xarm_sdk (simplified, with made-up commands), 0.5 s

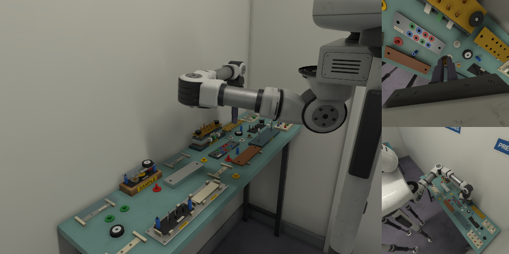R 635 -234 916, 1 0 -100, 70 -72 1, 9. Base. Camera 85 733 1347, 59 -71 -39, -78 -62 -5
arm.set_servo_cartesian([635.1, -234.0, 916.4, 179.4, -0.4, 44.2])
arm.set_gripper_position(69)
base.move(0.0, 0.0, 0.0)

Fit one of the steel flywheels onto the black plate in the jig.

arm.set_servo_cartesian([608.1, -112.9, 916.3, 179.6, -0.1, 53.7])
arm.set_gripper_position(0)
base.move(-0.1, -0.2, 0.0)
